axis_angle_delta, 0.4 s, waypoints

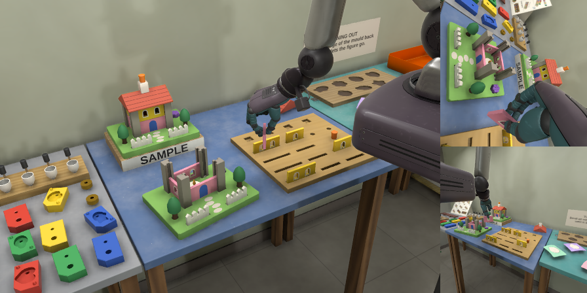R 444 56 146, 18 -22 -96, 76 65 0, 4, tips 15 36 125, 24 54 126, 7 55 126, -10 41 59, -21 41 54. Base. Camera -181 748 671, 64 -56 -52, -67 -74 -4

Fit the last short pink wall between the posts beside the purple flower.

position: 5.1 8.3 1.8; rotation: 0.01 0.01 1.00 28.1; gripper: 0.0; thumb: 0.1 0.7 -0.3; index: -0.1 -0.4 -0.1; middle: 0.0 -0.3 -0.2; ring: 0.0 0.0 0.0; little: 0.0 0.0 0.0
base: 0.0 0.0 0.0
